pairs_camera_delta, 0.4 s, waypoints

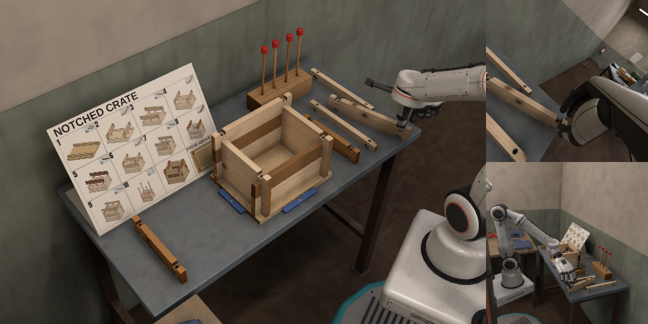R 476 -122 1575, 3 59 80, 58 -66 47, 26, tips 21 43 176, 34 90 178, 9 90 178, -14 57 93, -30 55 84. Base. Camera 1925, 0 -69 -72

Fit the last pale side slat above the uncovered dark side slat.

position x=-55 y=-37 z=-16 rotation rx=-4.8 ry=-0.8 rz=+0.9 thumb thumb_x=+0 thumb_y=-1 thumb_z=+0 middle middle_x=+0 middle_y=+0 middle_z=+0 ring ring_x=+0 ring_y=+0 ring_z=+1 little little_x=+0 little_y=+0 little_z=-1 | base forward=+0 left=+0 turn_left=+0.0
